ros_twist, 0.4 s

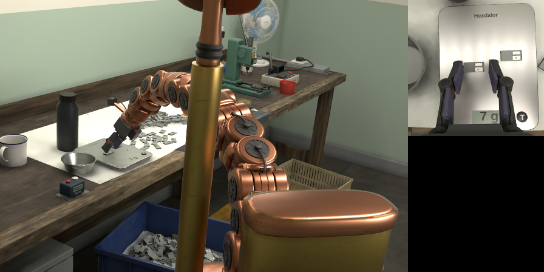R 829 249 799, 41 41 -82, 71 -71 0, 39. Camera -912 412 1488, 91 -25 -34, -23 -97 9

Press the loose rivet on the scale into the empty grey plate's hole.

twist: {linear: {x: 0.059, y: -0.124, z: 0.017}, angular: {x: 0.13, y: -0.13, z: 0.00}}
gripper: {position: 0.020}
